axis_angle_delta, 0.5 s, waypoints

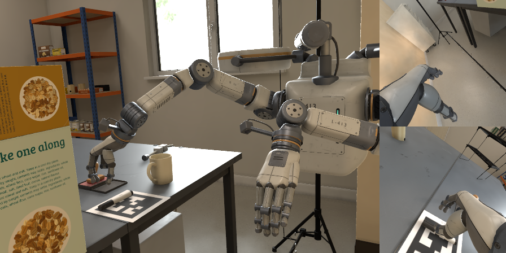R 516 -541 828, 16 -1 -99, 6 -100 2, 36, tips 15 21 124, 24 72 125, 7 73 125, -10 40 66, -21 39 60. L 531 -15 822, 0 0 -100, -100 0 0, 96, tips 15 12 123, 21 -106 124, 4 -106 125, -13 -107 122, -28 -104 102. Camera 1153 202 1136, -82 -54 -17, -54 84 -7

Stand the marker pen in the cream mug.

right position: 0.8 1.3 -7.2; rotation: 0.27 -0.15 -0.95 5.0; gripper: 3.6; thumb: 0.0 0.0 0.0; index: 0.0 -0.1 0.0; middle: 0.0 0.0 0.0; ring: 0.0 0.0 0.0; little: 0.0 0.0 -0.1
left position: 0.0 0.0 -0.1
